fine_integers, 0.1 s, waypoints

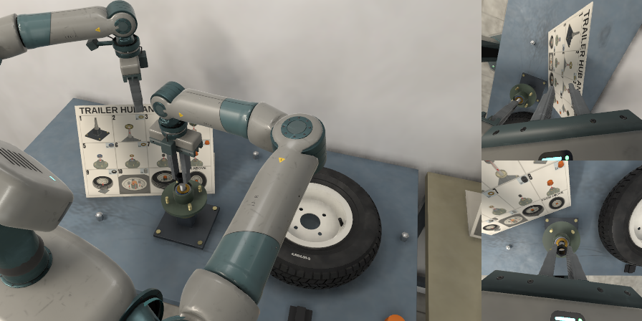R 535 111 220, 0 -1 -100, 7 -100 1, 23. L 637 319 321, -1 0 -100, 73 68 -1, 37. Base. Camera -66 -404 1086, 61 33 -72, 49 -87 1
53479,11081,21998,31337,1159,-24,2327,63725,31863,32141,-12570,-28731,53,3668,0,0,0

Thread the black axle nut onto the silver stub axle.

53459,11194,21583,31378,1207,-1,0,63734,31723,32180,-12679,-28669,77,3668,1,-7,2
